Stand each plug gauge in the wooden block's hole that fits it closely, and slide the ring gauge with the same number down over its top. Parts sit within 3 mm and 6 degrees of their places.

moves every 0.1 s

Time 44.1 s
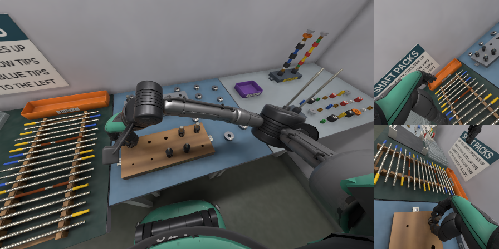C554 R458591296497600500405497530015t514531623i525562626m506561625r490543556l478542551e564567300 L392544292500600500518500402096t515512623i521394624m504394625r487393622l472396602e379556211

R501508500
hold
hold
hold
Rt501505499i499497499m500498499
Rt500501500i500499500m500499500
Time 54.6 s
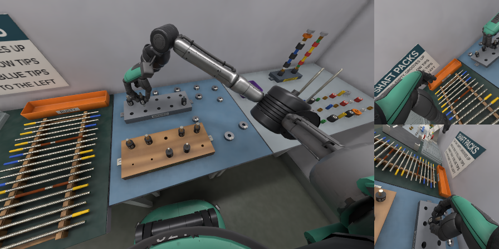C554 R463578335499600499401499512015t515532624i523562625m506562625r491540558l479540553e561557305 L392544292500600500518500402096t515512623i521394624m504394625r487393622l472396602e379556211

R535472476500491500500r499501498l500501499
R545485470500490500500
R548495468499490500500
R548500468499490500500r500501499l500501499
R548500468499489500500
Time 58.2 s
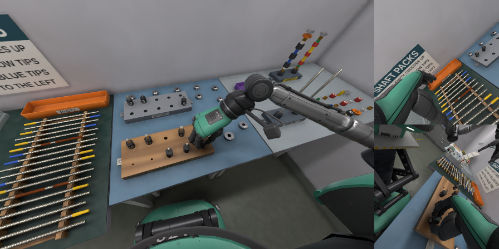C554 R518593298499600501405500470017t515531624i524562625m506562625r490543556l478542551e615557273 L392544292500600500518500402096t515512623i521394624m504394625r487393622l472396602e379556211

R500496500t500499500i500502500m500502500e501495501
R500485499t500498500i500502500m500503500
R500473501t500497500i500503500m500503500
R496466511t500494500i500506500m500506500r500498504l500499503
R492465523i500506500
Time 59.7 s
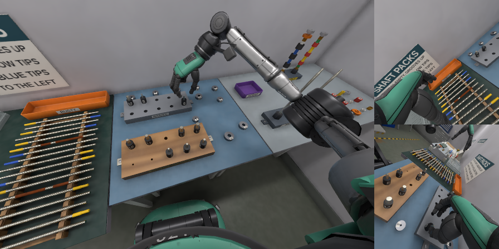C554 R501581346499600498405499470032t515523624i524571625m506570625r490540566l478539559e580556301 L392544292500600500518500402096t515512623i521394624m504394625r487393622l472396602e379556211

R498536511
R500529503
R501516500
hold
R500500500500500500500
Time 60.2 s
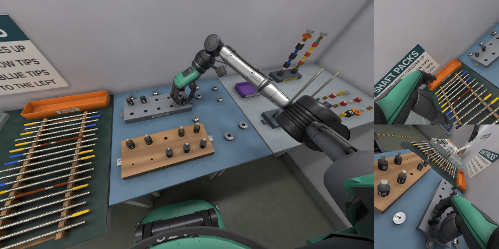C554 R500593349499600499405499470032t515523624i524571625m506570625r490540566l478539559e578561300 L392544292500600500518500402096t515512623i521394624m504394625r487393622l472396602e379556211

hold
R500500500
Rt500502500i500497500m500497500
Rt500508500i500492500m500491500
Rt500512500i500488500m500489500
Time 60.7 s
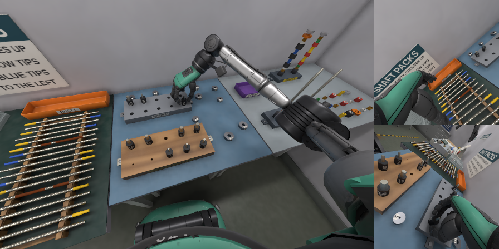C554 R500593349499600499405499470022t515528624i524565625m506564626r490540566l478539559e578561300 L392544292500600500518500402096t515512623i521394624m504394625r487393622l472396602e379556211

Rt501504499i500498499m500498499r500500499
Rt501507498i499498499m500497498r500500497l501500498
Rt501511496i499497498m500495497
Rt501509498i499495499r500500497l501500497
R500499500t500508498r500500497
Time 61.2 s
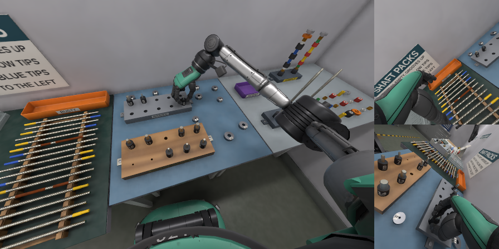C554 R500593349499600499405499470016t515532624i524563625m506562625r490540563l479539557e578561300 L392544292500600500518500402096t515512623i521394624m504394625r487393622l472396602e379556211

R500497500r500500497l500500498
R500490500r500500497l500500498
R500480499r500500497l500501498
R499466498
R498458494r500501497l500501498
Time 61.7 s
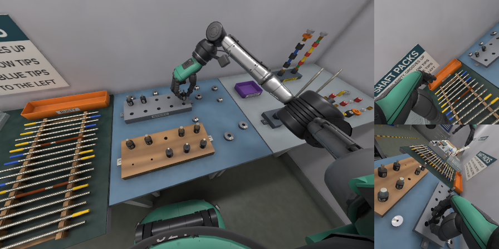C554 R500583349499600499405499470016t515532624i524563625m506562625r491540559l479540554e578558302 L392544292500600500518500402096t515512623i521394624m504394625r487393622l472396602e379556211

R492461478e505488503
R486471462e510495499
R482485451r499501499l500501498
R480494448
R480499447499500501500
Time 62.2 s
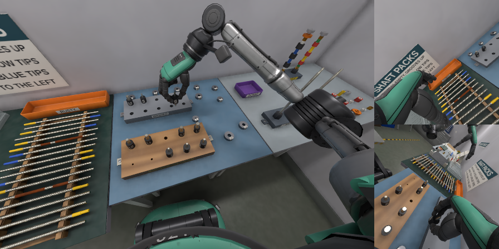C554 R493573327499600499405499470016t515532624i524563625m506562625r490542556l478542551e581556301 L392544292500600500518500402096t515512623i521394624m504394625r487393622l472396602e379556211

R480500447
R480500446
R480500446
R480501447
R481504448
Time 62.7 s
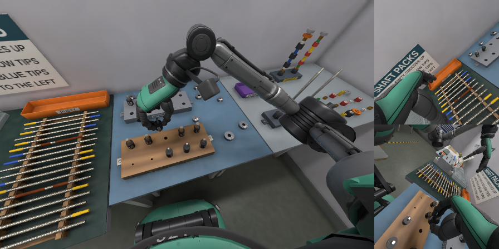C554 R483573299499600499405498470016t515532624i524563625m506562625r490542556l478542551e580561299 L392544292500600500518500402096t515512623i521394624m504394625r487393622l472396602e379556211

R482514452499500501500e493509498
R485523459
R491527475
R497526490
R500517499
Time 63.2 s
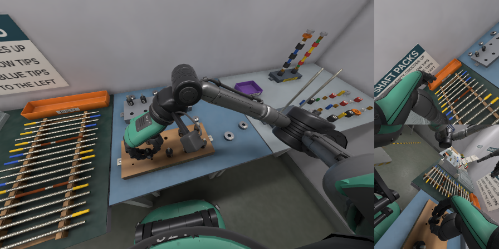C554 R477585285498600498405497470016t515532624i524563625m506562625r490542556l478542551e578566297 L392544292500600500518500402096t515512623i521394624m504394625r487393622l472396602e379556211

hold
hold
hold
R500502500
R500506500500500499500
R499508500t499508498m500496499r500501499
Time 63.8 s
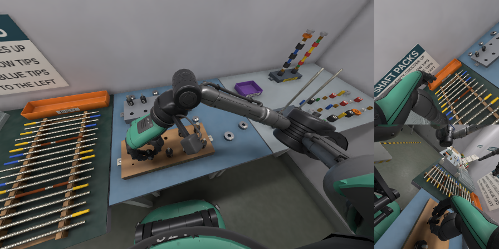C554 R477587285498600498405498470016t515532624i524563625m506562625r490542556l478542551e579568296 L392544292500600500518500402096t515512623i521394624m504394625r487393622l472396602e379556211

R499508500
R499505500
hold
hold
R501504500
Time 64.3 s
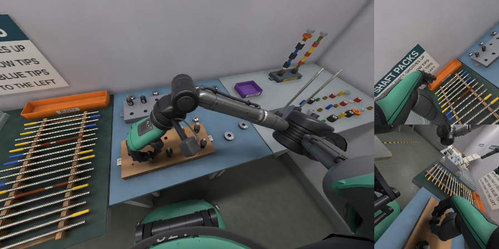C554 R477589285499600498405498470016t514532624i523562625m507563625r490543555l478542551e579568296 L392544292500600500518500402096t515512623i521394624m504394625r487393622l472396602e379556211

R501509500
R501510500
R500508500
hold
hold
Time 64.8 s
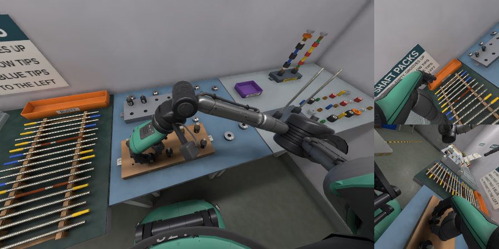C554 R477593285499600498405498470016t514532624i523562625m507563625r490543555l478542551e580570295 L392544292500600500518500402096t515512623i521394624m504394625r487393622l472396602e379556211

hold
Rt501504499i500498499m500498499
R500499500t500501500i500499500m500499500
R500498500t500499500i500501500m500501500
R500495500t500498500i500502500m500502500
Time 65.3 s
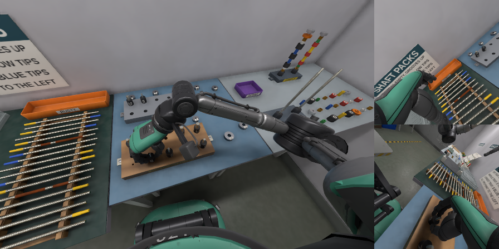C554 R477593285499600498405498470018t514530624i524563625m507564626r490543555l478542551e580570295 L392544292500600500518500402096t515512623i521394624m504394625r487393622l472396602e379556211

R500484499t500498500i500503500m500502500
R499473501t500497500i500503500m500503500
R494466511500503500500t500495500i500505500m500506500r500499504l500499503
R487466525500506500500t501495500
R480476537500508500500i500503500r500498507l501498506
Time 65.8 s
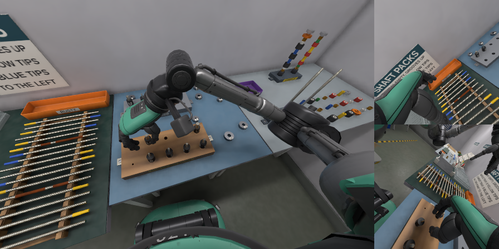C554 R473578292498600498403498475030t514524624i524569625m507570625r490541559l478541553e575565299 L392544292500600500518500402096t515512623i521394624m504394625r487393622l472396602e379556211

R476489545500509500500t501498500r500499504l500499503
R474497548500510500500
R474499549500510500500r500500502l500500502
R474500549501510500500
R474500550501510500500r500500502
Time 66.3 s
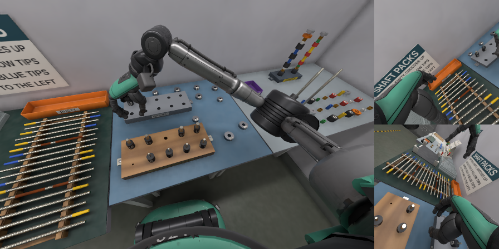C554 R461577314499600497400499490032t515523624i524570625m507571625r490540564l478540558e561560304 L392544292500600500518500402096t515512623i521394624m504394625r487393622l472396602e379556211

R473500550501510500500r500500502l501500501
R473501550502510500500l501500501e470484505
R474503549502510500500e469483503
R476508547502510500500l500499501e468485500
R481522536501508500500
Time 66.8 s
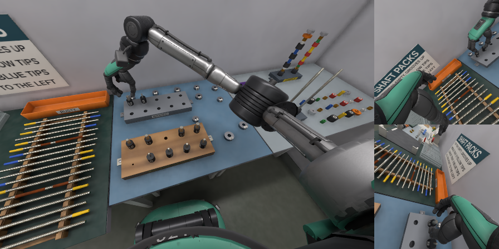C554 R446579341500600498400500509032t515523624i524570625m507571625r490540566l479539559e544552306 L392544292500600500519500402096t515512623i521394624m504394625r487393622l472396602e379556211

R488535524501506501500
R494538512
R499531505
R500518500
R501506500501500500500
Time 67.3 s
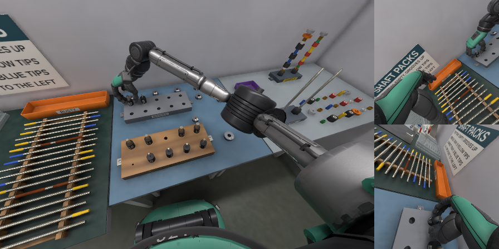C554 R444593346499600498401499513032t515523624i524570625m507571625r490540566l478539560e540556303 L392544292500600500518500402096t515512623i521394624m504394625r487393622l472396602e379556211

hold
R500500500
Rt500502500i500498500m500497500
Rt500507500i500493500m500491500
Rt500511501i500489501m500488500
Rt500510500i500493500m500494499
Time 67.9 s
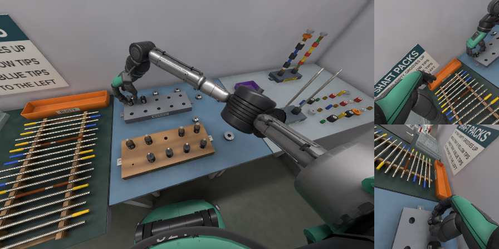C554 R444593346499600499401499513019t515529624i524564626m507563626r490540566l478539560e540556303 L392544292500600500518500402096t515512623i521394624m504394625r487393622l472396602e379556211

Rt500501500i500494500m500498500
Rt501503499i499497499m499497499
Rt501508497i499495498m499494498r500500498l501501498
Ri499497498m500496498r500500497
Rt501510497i499495498m500495498r500500497l501500497
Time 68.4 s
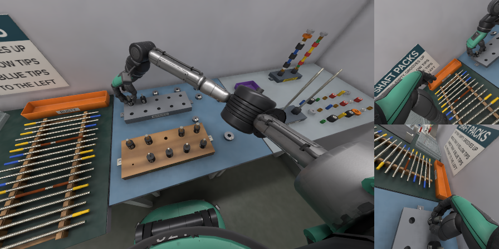C554 R444593346499600499401499513016t515530624i524561625m506560625r490540564l479539558e540556303 L392544292500600500518500402096t515512623i521394624m504394625r487393622l472396602e379556211

Rr500500497l500500497
R500497500t501509498r500500497
R500491500r500500497l500501498
R500482500
R500470499r500501497l501501498
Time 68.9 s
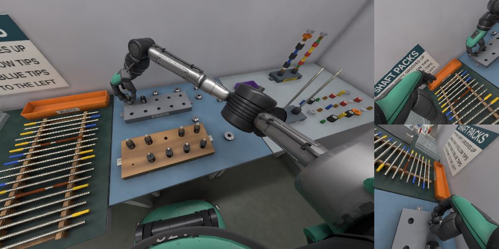C554 R444590346499600499401499513015t515530624i524561625m506560625r490540560l479540554e540555304 L392544292500600500518500402096t515512623i521394624m504394625r487393622l472396602e379556211

R503461497
R512461487t501511498i499494499l500501498
R523468477t501512497r500501498e530497507
R532481469t501513496i499493498m500494498l500501499e541505504
R536491465r499501499
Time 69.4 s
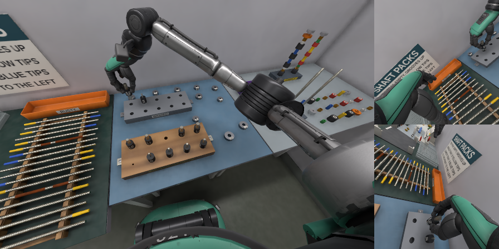C554 R452573338499600499401499513015t515531624i524561626m506561625r490542557l479542552e550552307 L392544292500600500518500402096t515512623i521394624m504394625r487393622l472396602e379556211

R537498463r499501499l500500499
R537500463499500500500
R538501463
R538501463499500500500
R538503463
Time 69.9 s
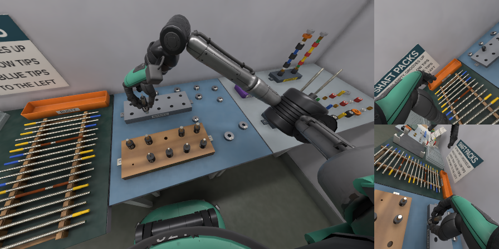C554 R469573321498600500401498513015t515531624i524561626m507560626r490542556l478542551e572558303 L392544292500600500518500402096t515512623i521394624m504394625r487393622l472396602e379556211

R536506464
R532516467
R526525473499499500500
R516528484
R507525494
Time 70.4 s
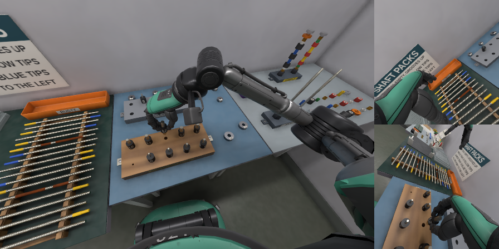C554 R486582305497600500401497513015t515531624i524561626m507560626r490543556l478542551e589564294 L392544292500600500518500402096t515512623i521394624m504394625r487393622l472396602e379556211

R501515499
hold
R500500500
hold
R500500500
R499502500502500500500
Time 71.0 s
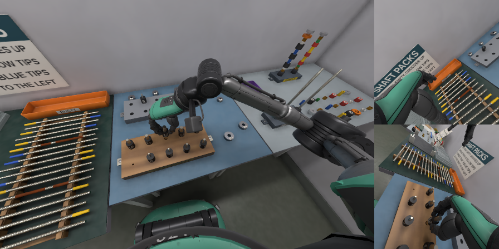C554 R486586305498600499401498513015t515531624i524561626m507560626r490543556l478542551e590565293 L392544292500600500518500402096t515512623i521394624m504394625r487393622l472396602e379556211

R499505501504500500500
R499507501
R499507501
R499505500
hold
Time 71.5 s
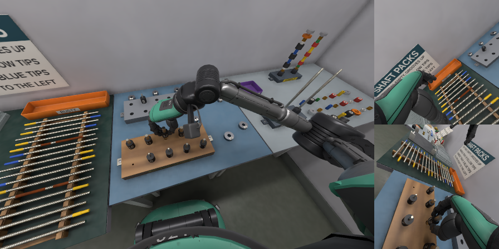C554 R486588305497600503401497513015t515531624i524561626m507560626r490543556l478542551e590566292 L392544292500600500518500402096t515512623i521394624m504394625r487393622l472396602e379556211

hold
hold
R501497499
R502492499e501494504
R501492499e501494503
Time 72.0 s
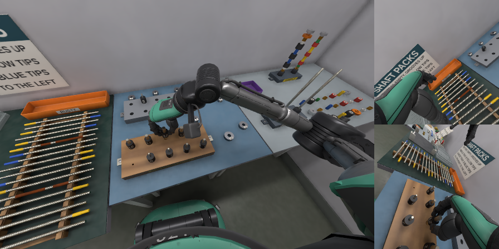C554 R486587305498600503401497513015t515531624i524561626m507561626r490543556l478542551e591565292 L392544292500600500518500402096t515512623i521394624m504394625r487393622l472396602e379556211

hold
hold
hold
R500502500500500501500
R500504501500500502500
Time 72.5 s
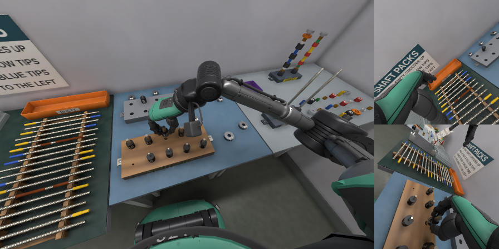C554 R486586305497600503401497513015t515531624i524561626m507561626r490543556l478542551e591564292 L392544292500600500518500402096t515512623i521394624m504394625r487393622l472396602e379556211

R500507501t502512497i498493498r500501500
R500507501
R500505501
hold
R500500500
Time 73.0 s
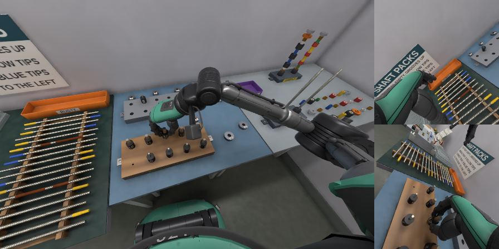C554 R486589305496600502401496513015t515531624i524561626m507560626r490543556l478542551e592566291 L392544292500600500518500402096t515512623i521394624m504394625r487393622l472396602e379556211

hold
R500500500
R500504500
R501509499
R501510499
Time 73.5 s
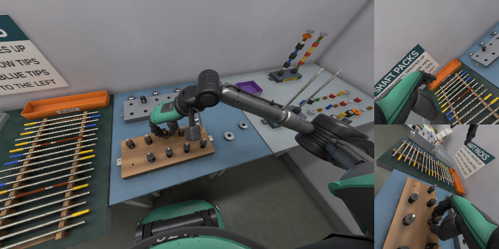C554 R486591305496600502401496513015t515531624i524561626m507560626r490543556l478542551e592566291 L392544292500600500518500402096t515512623i521394624m504394625r487393622l472396602e379556211

R500508500
hold
R500501500
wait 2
Rt500506499i499496499m500497499
R501499500t501500500i500500501m500499500
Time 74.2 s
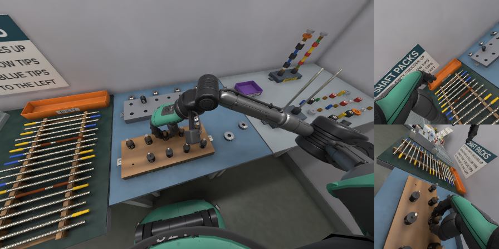C554 R486593305496600502401496513015t515531624i524562626m507560626r490543556l478542551e592567290 L392544292500600500518500402096t515512623i521394624m504394625r487393622l472396602e379556211

Rt500499500i500501500m500501500
R500497500t500498500i500501500m500502500
R500486500i500502499m500502499
R499473501t500497500i500503500m500503500
R494465509t500493500i500508500m500509500r500498503l500499503
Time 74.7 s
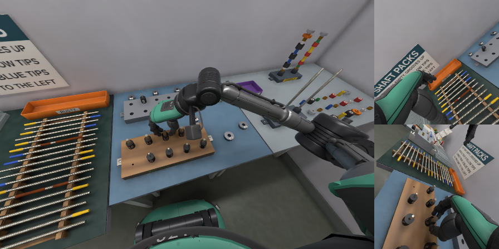C554 R486589305496600503401495513020t515528625i524564626m507563625r490543556l478542551e591565292 L392544292500600500518500402096t515512623i521394624m504394625r487393622l472396602e379556211

R487465519499500500500t500495500i500506500m500508500r500499503
R479475532r500498507l501498506
R474488541499500499500m500501500r500499505
R472496545r500500504l500500503
R471499545499500499500r500500502l500500502
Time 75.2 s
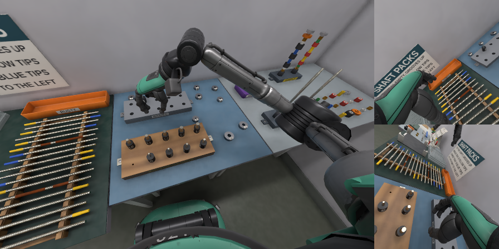C554 R475577322497600501401497513033t515523625i524571626m507571626r490541563l478539557e576560301 L392544292500600500518500402096t515512623i521394624m504394625r487393622l472396602e379556211

R471500545r500500502
R472500545500501499500
R472503545r500499501l501500501
R473509543500500500500r500499501
R480524533500500500500
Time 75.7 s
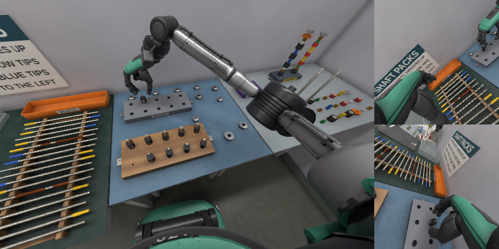C554 R460578345499600498401499513033t515523625i524571626m507571626r490540566l479539559e555555306 L392544292500600500518500402096t515512623i521394624m504394625r487393622l472396602e379556211

R488536521e483504498
R495537510
R499529503
R501517500
hold
